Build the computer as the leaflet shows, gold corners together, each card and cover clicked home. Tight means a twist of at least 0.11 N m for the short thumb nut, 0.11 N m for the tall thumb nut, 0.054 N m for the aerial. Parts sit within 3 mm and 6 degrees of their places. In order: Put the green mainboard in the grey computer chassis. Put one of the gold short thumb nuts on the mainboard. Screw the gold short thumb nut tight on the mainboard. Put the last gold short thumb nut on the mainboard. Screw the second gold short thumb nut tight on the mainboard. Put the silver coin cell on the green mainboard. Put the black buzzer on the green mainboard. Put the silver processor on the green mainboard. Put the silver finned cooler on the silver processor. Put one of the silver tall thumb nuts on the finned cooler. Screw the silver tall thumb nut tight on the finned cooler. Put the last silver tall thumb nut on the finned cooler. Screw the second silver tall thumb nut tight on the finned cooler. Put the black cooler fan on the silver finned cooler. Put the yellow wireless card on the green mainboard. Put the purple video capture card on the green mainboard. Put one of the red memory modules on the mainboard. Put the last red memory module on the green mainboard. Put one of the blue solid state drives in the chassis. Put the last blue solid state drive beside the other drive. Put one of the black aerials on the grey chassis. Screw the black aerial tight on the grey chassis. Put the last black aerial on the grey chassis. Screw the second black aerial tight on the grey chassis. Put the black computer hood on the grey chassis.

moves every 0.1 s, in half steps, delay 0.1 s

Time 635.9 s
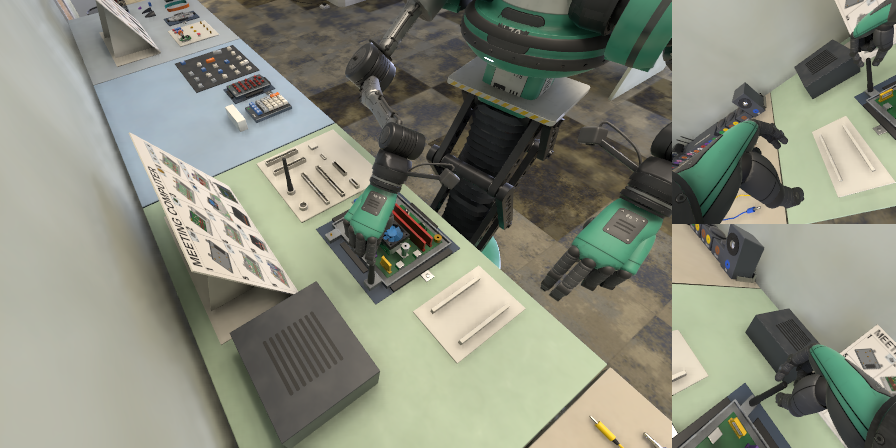C552 R511639348496600491445491417002t508535625i525560625m506545569r490542562l479541556e515605457 L586618323500600500573500569068t516495625i523412626m506411626r490460566l479461559e680598365

Rt507510498i495489497
Rt509510498i495489497
Rt509506499i496494498
Rt509506499
Rt510507498
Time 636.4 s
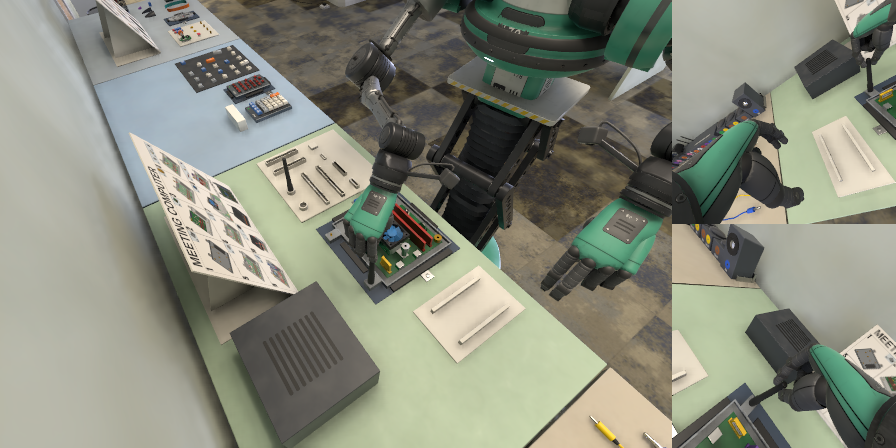C552 R511639348496600491445491417000t508541624i523554625m506545569r490542562l479541556e515605457 L586618323500600500573500569068t515495625i523412626m506411626r490460566l479461559e680598365

Rt510508497i497493497
Ri497492496
Rt510509496i497491496
Rt510511496i498490496
Ri498490496
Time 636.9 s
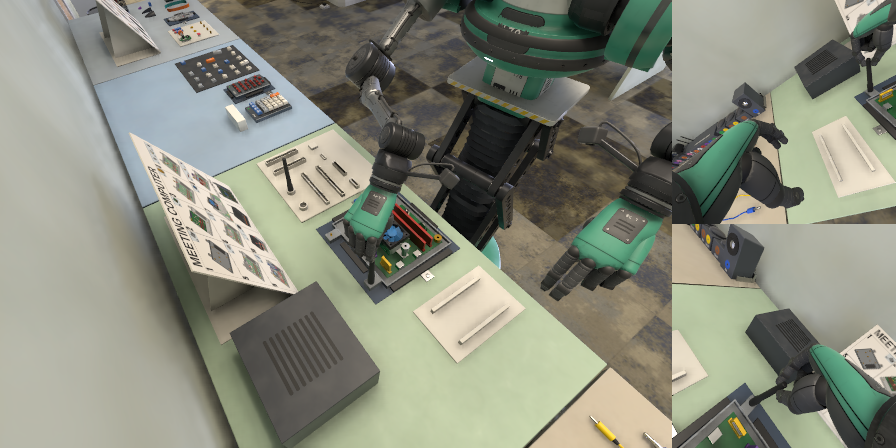C552 R510639348496600491445491417000t511538624i519557625m506545569r490542562l479541556e515605457 L586618323500600500573500569068t515495625i523412626m506411626r490460566l479461559e680598365

hold
Rt504499500i499503500
Rt503496500i499505500
Rt502496500i500505500
Rt497498500i504503500
